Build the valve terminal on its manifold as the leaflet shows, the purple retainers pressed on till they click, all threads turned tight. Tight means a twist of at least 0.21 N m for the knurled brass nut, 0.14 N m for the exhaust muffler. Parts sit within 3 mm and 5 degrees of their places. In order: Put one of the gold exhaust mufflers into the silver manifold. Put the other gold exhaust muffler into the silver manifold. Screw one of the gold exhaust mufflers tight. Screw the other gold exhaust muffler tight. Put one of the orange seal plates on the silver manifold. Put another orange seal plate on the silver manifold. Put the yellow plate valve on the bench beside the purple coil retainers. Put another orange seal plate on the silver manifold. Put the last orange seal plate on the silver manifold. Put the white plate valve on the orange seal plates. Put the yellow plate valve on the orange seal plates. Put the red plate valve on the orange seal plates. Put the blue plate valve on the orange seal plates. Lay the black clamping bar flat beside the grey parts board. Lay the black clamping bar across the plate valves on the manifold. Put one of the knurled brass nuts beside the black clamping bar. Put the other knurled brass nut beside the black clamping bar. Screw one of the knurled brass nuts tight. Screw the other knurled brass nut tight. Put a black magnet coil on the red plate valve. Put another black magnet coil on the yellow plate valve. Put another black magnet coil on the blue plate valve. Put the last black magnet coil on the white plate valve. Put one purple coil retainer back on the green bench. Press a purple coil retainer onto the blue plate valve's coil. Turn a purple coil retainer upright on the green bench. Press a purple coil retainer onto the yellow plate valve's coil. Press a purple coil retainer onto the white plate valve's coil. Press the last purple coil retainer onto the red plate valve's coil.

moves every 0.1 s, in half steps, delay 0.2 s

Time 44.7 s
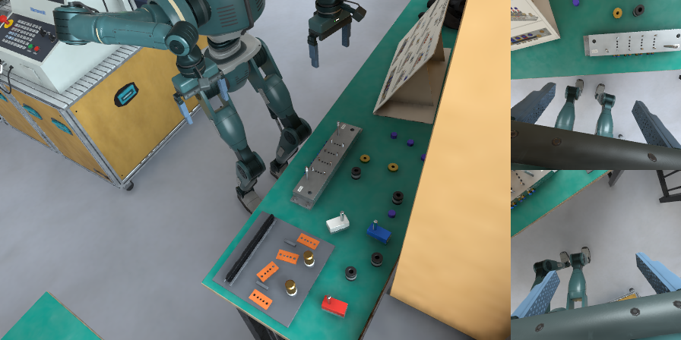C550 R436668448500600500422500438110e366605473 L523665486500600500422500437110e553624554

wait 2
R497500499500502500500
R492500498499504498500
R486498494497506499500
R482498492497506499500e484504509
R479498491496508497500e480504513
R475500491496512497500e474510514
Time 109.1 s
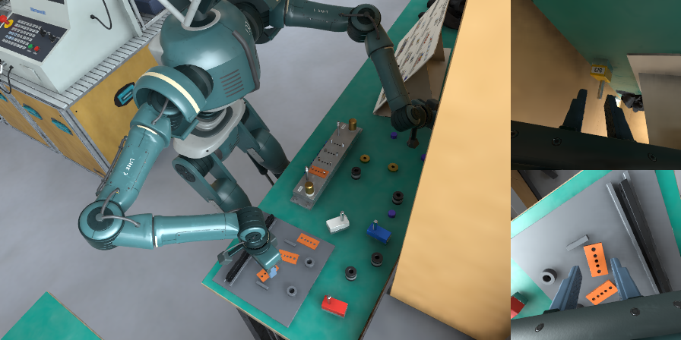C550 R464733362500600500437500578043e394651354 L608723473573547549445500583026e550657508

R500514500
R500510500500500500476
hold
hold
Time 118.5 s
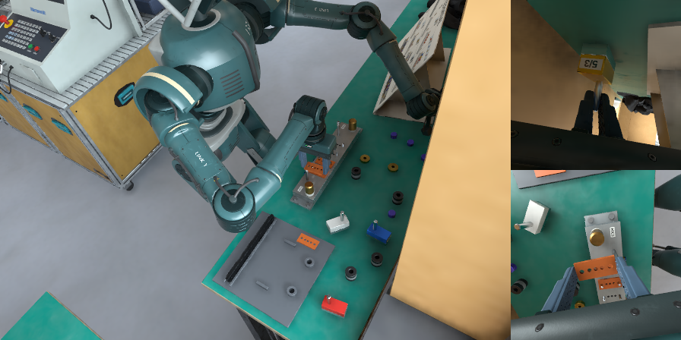C550 R505711426499600500414499551056e459661363 L623726487573547549445500583009e551659515

R553538610502506499500
R538566579502506499500
R524578544
R509556516
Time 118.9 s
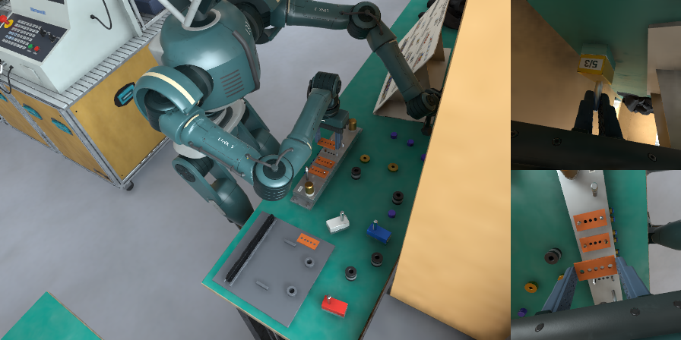C550 R516716450499600500417499555056e479665383 L623726487573547549445500583009e551659515

hold
R501504497
hold
hold
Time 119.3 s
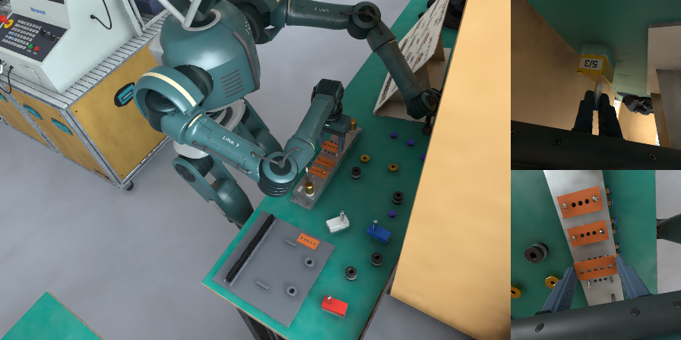C550 R518725454500600500417500556056e481670389 L623726487573547549445500583009e551659515

hold
R499510498
R499520498500502500500
R499522498
R499518498
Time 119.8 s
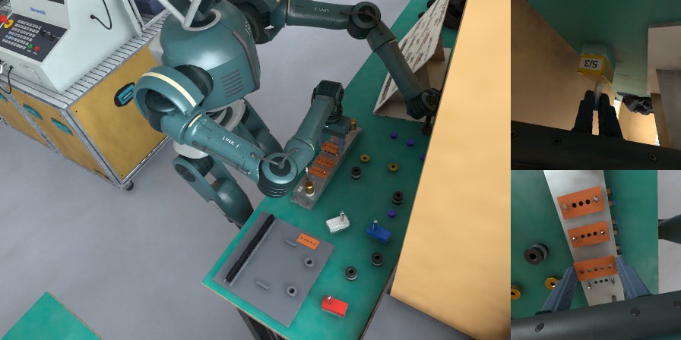C550 R518727454500600500417500556056e480670389 L623726487573547549445500583009e551659515

R500516500
R500514500
R500512500
R500510500
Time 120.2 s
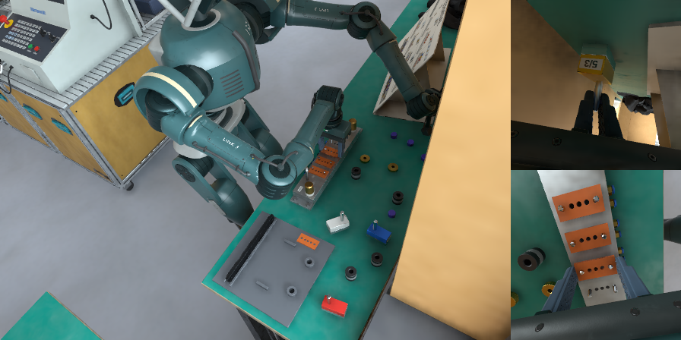C550 R518731454500600500418500557056e480672389 L623726487573547549445500583009e551659515

hold
hold
R500504500500500500510
R500504500500500500509
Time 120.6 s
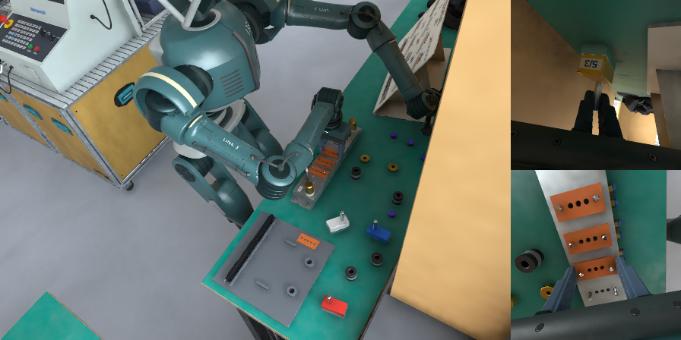C550 R518732454500600500418500557056e479673389 L623726487573547549445500583009e551659515

R500502500
hold
R500482500
R499450498
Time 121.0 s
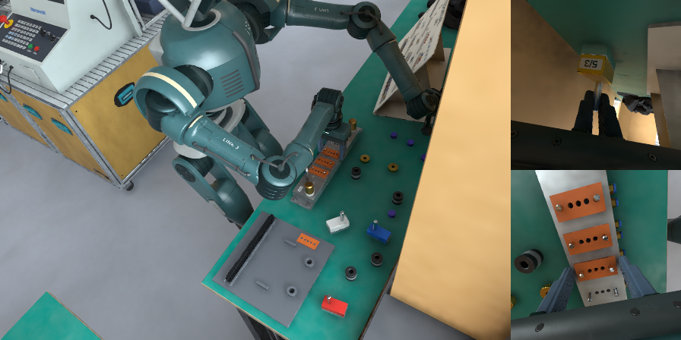C550 R518732453500600500418500557065e479673389 L623726487573547549445500583009e551659515

R494420480500500500506
R485402456
R474414423
R464446395
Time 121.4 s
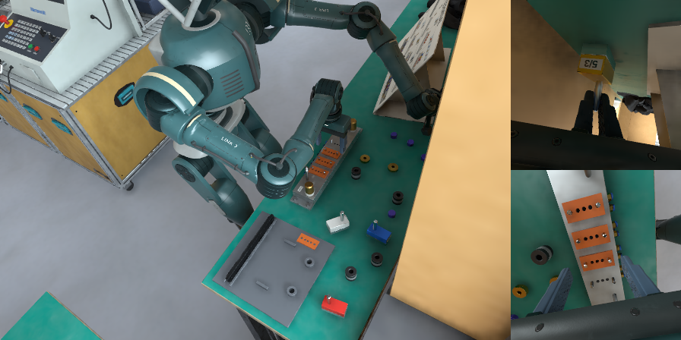C550 R517721451500600500418500557071e480669387 L623726487573547549445500583009e551659515

R456478376
R453494371501498502500
R455500370
R455502370
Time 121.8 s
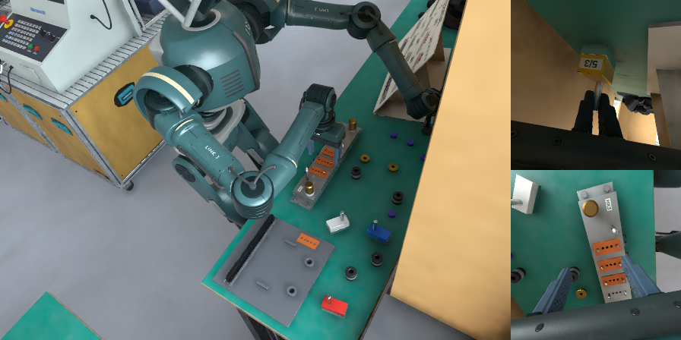C550 R509711429500600500418500557071e468662370 L623726487573547549445500583009e551659515

R455502370
R456504372
R458522380
R463554393
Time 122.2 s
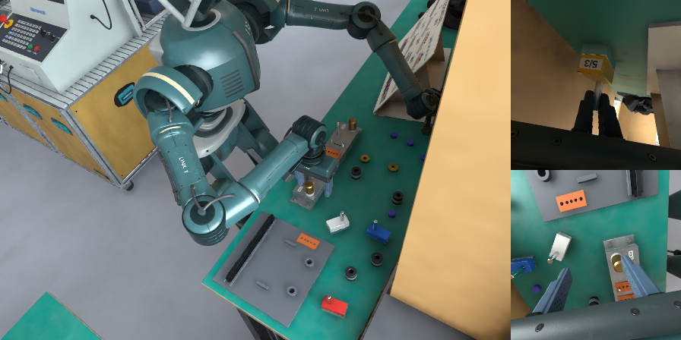C550 R500711402500600501417500556071e445659355 L623726487573547549445500583009e551659515

R473580419
R484592454
R494574480
R499538494
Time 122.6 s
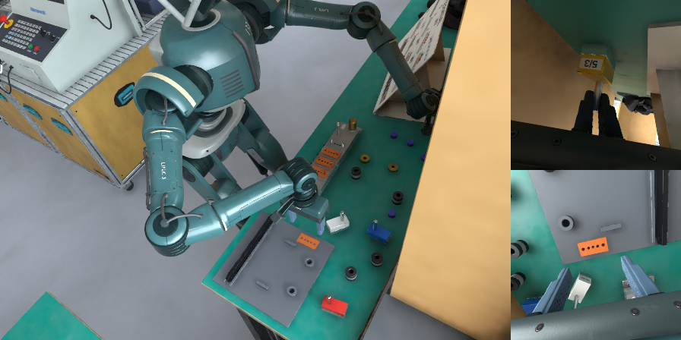C550 R493723382499600501417499556071e426659351 L623726487573547549445500583009e551659515

R499510498499500498500
hold
hold
R501518502
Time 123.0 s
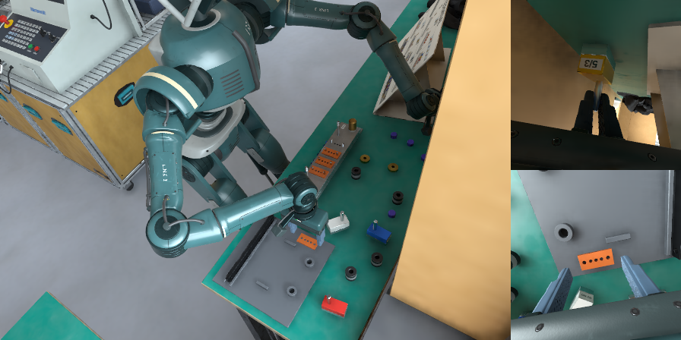C550 R493730381500600500417500556071e425662352 L623726487573547549445500583009e551659515

R501538502
R501538502
R501526502
R500514500
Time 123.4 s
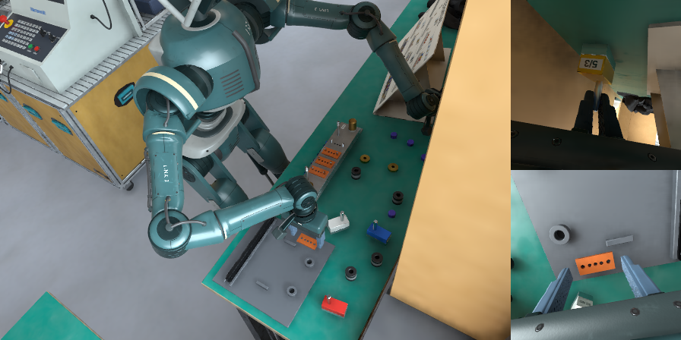C550 R493735381500600500417500556071e425663352 L623726487573547549445500583009e551659515

R500510500500500500476
hold
hold
hold
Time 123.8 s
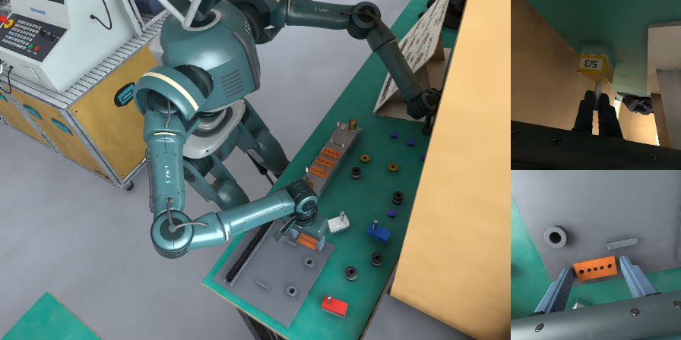C550 R493738381500600500417500556063e425665353 L623726487573547549445500583009e551659515

hold
hold
R500494500
R501470502
R503440505
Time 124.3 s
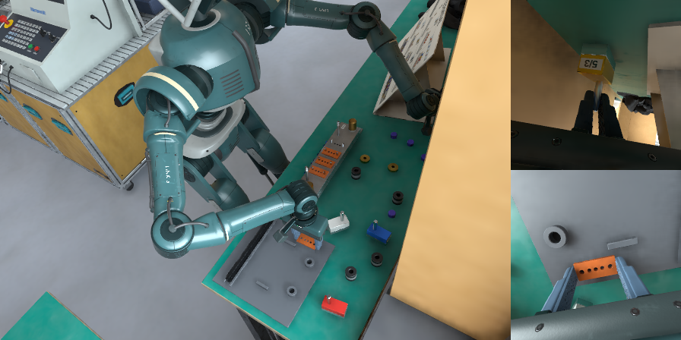C550 R493738381500600500417500556056e425665353 L623726487573547549445500583009e551659515

R508414519
R515402540
R525420573e559480504
R536448596
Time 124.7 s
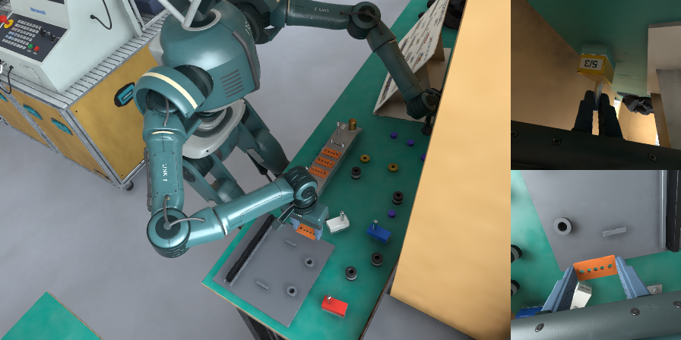C550 R494725384500600500417500556056e426662352 L623726487573547549445500583009e551659515

R542476611
R545492617
R546500619
R546500619
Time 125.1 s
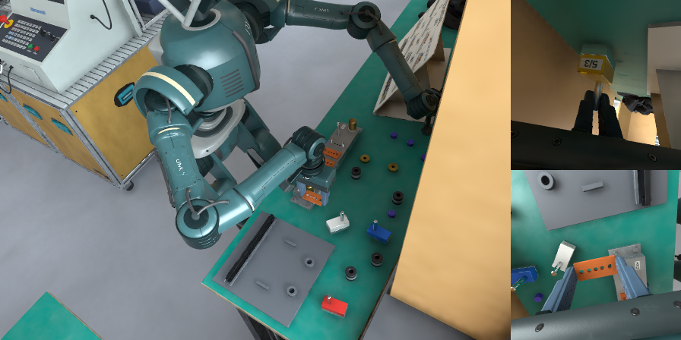C550 R501715404500600500417500556056e441660355 L623726487573547549445500583009e551659515

R546500619
R546500619
R545500617500500500500
R545502617
